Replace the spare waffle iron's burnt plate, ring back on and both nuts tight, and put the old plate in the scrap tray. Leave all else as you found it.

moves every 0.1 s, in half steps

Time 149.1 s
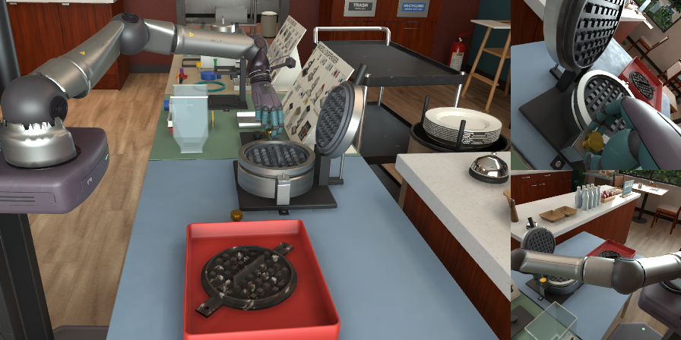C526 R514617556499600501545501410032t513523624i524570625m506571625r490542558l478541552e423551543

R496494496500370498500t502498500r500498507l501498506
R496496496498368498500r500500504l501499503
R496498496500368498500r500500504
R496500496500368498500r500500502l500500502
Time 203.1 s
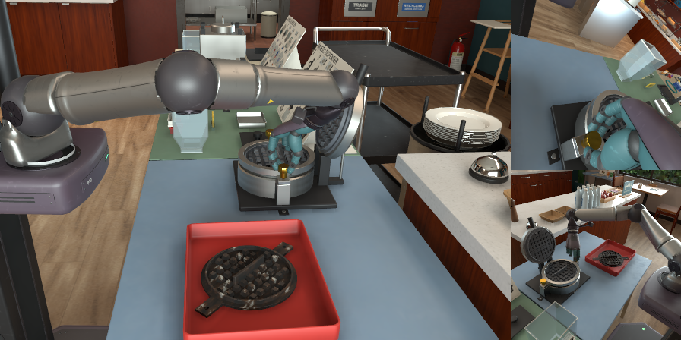C526 R522617497500600500422500562021t515531624i524567625m506567625r490540564l479539557e477550430

R496498504t502519494i499492498m500493498r500500497l501500498
Rl500500498
Rr500500497l500500498
Rt501520493l500500498
Rr500501497l500501498
R496498502500532500500
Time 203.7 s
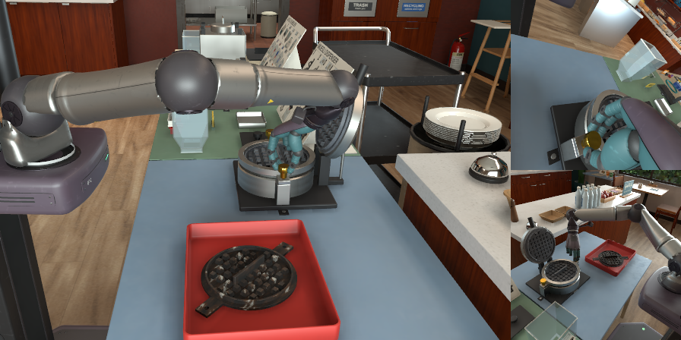C526 R522617497500600500422500562021t516531624i524566625m506567625r490540559l479540553e477550431

R496498502500574500500
R496498500500610500500r500501498l500501499e442460415
R496498500502628500500
R496498502502632500500
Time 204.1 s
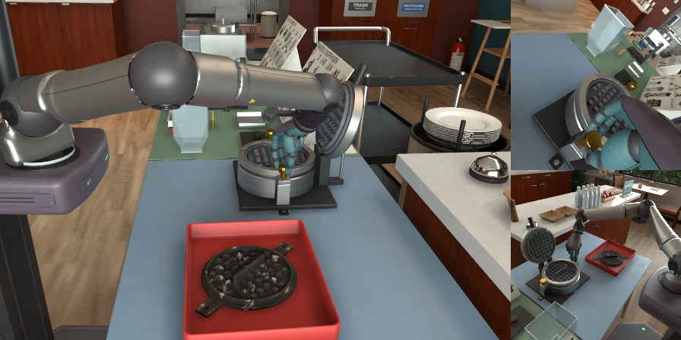C526 R522617497500600499465501594020t515531624i524566625m506567624r490541557l478541552e469543419

R496498502502632500500r499501499l500501499
R496498504502632500500
R496500504502632500500
R498500504502618500500
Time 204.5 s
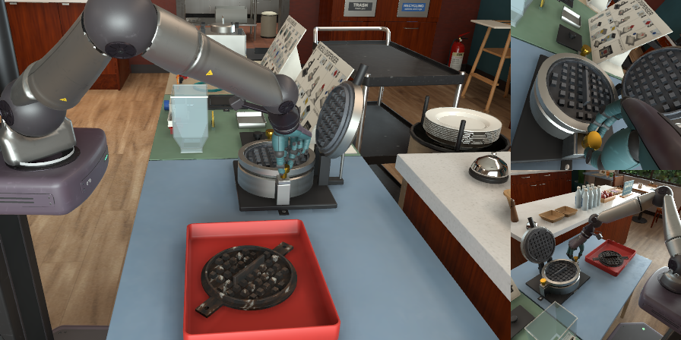C526 R521617497499600499543501590020t514531624i524565625m506566624r490542556l478542551e456521420

R498500504500596498500
R500500502500580498500
R500500502500570498500t505520493r500501500
R500500500500564498500
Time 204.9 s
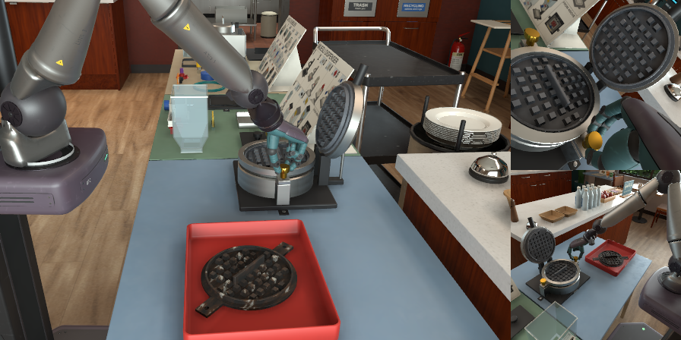C526 R521617497499600500583501555020t513531624i524565625m506566624r490542556l478542551e448502446

R500500500500558500500
R500500500498556500500t506520493
R500500500498554500500
R500500502498554500500
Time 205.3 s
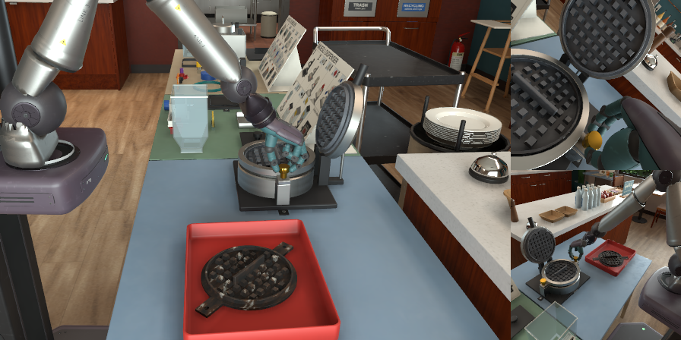C526 R521617498499600501597501523020t514531624i524566625m506567624r490543556l478542551e442497473

R500500500498556500500e459514646
R500500500498562500500e457526645
R500500500498566498500e458534634
R500500500498570498500
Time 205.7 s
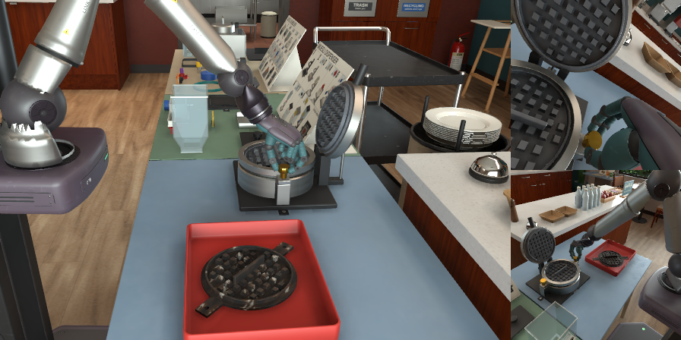C526 R521617498499600501600501493020t514532624i524566625m506567624r490543556l478542551e434500496

R500500500496588500500
R502500500496608500500
R500500500496624500500
R500500500498630500500e513598593
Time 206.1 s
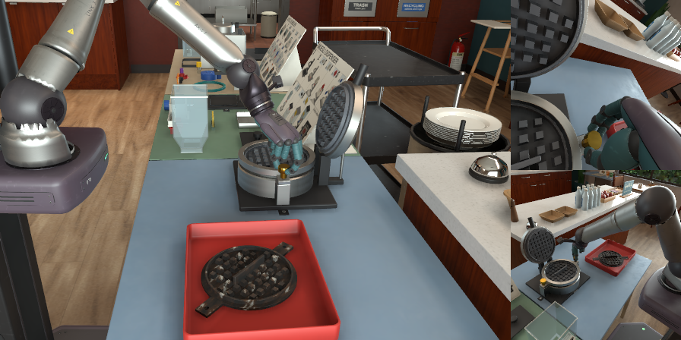C526 R521617498500600501575501433020t515531624i524566625m506567624r490543556l478542551e428512518

R500500500498632500500
R500502500498634502500
R500502498498634502500
R498502498498628502500t504516495i499494498m500495498
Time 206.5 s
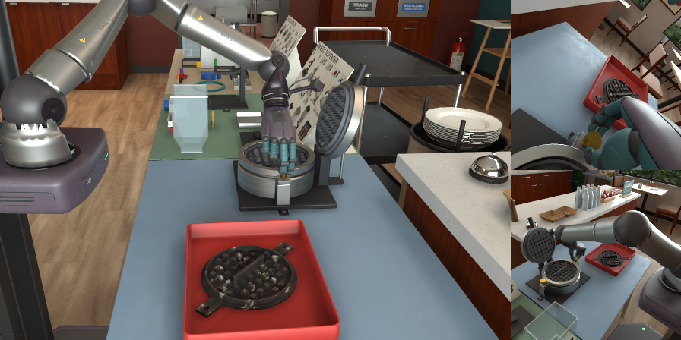C526 R522617498501600501504501400020t515532624i524566625m506567624r490543556l478542551e437528527

R498500498500596502500t502506498i499498499m500498499
R496500498500554504500t500499500i500501500m500501500
R496500498500486502500t500497500i500503500m500503500
R496500498500428502500t500496500i500504500m500504500
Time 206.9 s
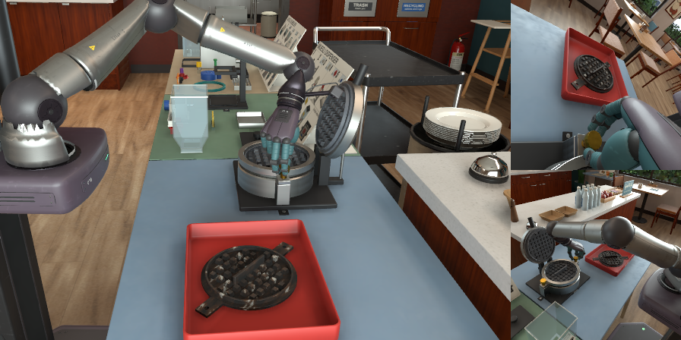C526 R522617498500600500466500406024t515529624i524568625m506568624r490543556l478542551e446534525

R496498498500388500500
R496498498500372500500i500501500m500500501
R496496498500368500500t500497500r500499502l500500502
R496498498500366500500t500497500r500498506l501498505
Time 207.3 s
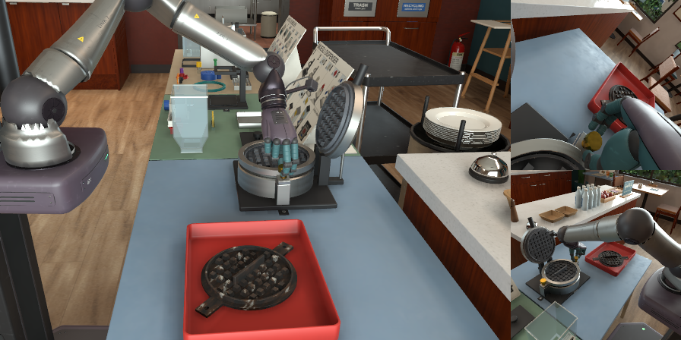C526 R522617498500600501526501403029t515526624i524570625m506571625r490543556l478542551e432522525

R496498498500366498500m500501500r500499504l501497505
R496498498500368498500m500501500l501498505
R496496498500384498500t500499500r500498503l500500503
R498496500502402498500r500498504l500500502
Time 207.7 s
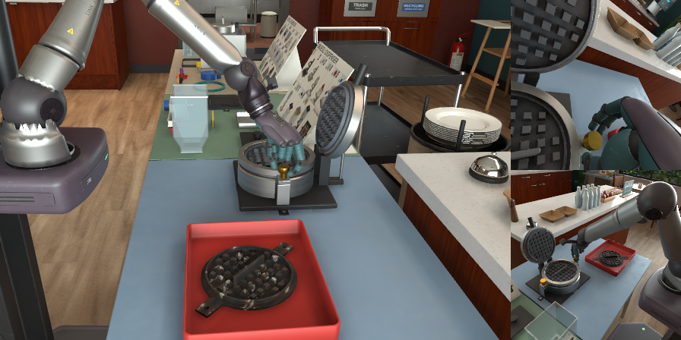C526 R521617498499600500591501459032t515524624i524570625m506571625r490541561l479539557e430506510

R498496500502416498500l500500502
R500496498502426498500r500500502
R500494498502436498500
R500494498502442498500r500501501
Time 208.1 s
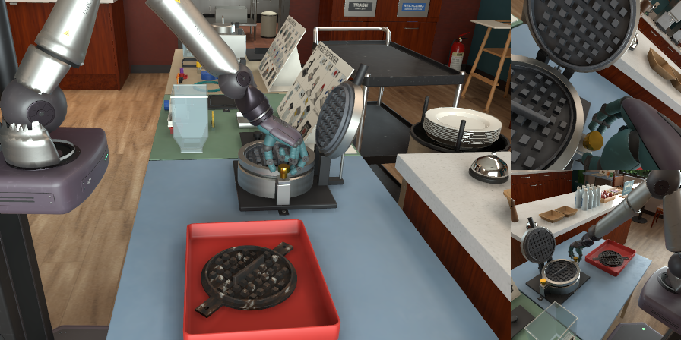C526 R521618498499600500600501504032t515523624i524570625m506571625r490539565l478539559e438498487

R500496498502446498500r500501501
R500496496502446500500
R500496496502446500500
R502494496502444500500e536530344
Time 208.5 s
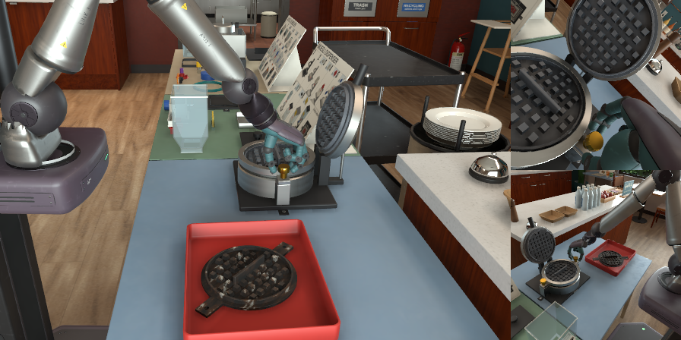C526 R521618498499600500593501537032t515523624i524570625m506571625r490540566l478539559e445498462

R502494498502442498500
R502494500502440500500
R500496500502434500500e533576352
R500496498502412500500
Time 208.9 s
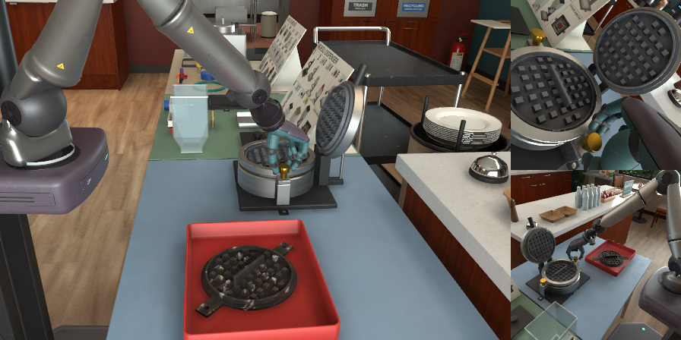C526 R521617498499600499574501568032t515523624i524570625m506571625r490540566l478539559e451507436

R500496498502390500500
R504494496504376498500
R504496496504370500500
R500498498502368500500
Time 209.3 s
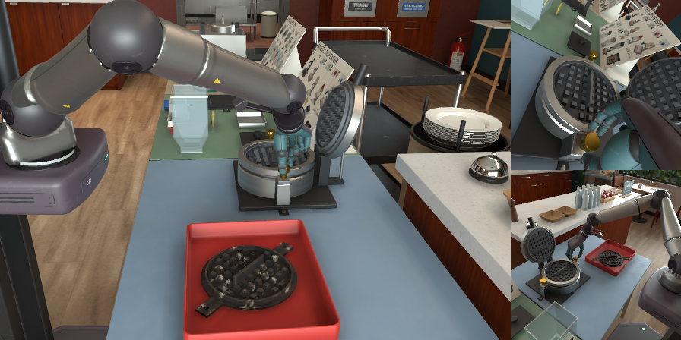C526 R522617497500600500512500599032t515523624i524570625m506571625r490540566l478539559e461533414

R498500500502366500500
R496502502500366500500
R496502502500376502500t500504500i500497500m500495500
R496502504498410502500
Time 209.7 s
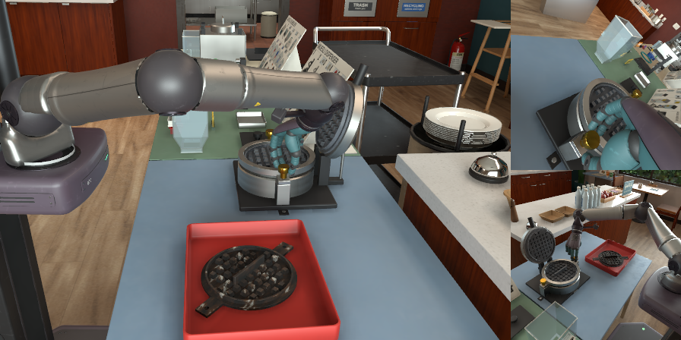C526 R522617497501600501438500578031t515524624i524570625m506570625r490540566l478539559e474549424

R496500504498448502500i500497500m500495500
Rt500503501i500496501m500501500
R496500500498492500500m500501500
Rt500504500i500501500
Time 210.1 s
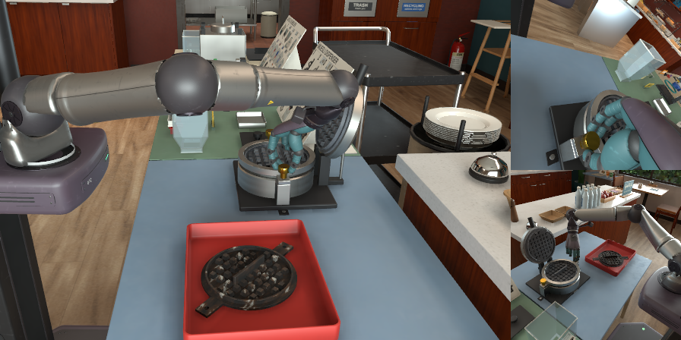C526 R522617498500600501422499562025t515528624i524567626m506567625r490540566l478539559e477551430

Rt501504499i499497499m500498499
Rt501511497i499493498m500494498r500500498l501500498
R498498500500510500500t502518494i498489497m500491497r500500497
R498498498500548500500t502519494i498489497m500491497r500500497l501500497
